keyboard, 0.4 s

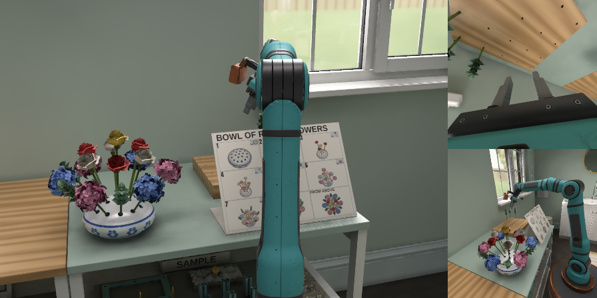R 89 393 1718, -36 89 28, -49 8 -87, 43. Base. Camera 1423, 0 30 95, 100 1 0

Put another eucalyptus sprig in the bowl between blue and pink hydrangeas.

> d48 f4 w83 k3
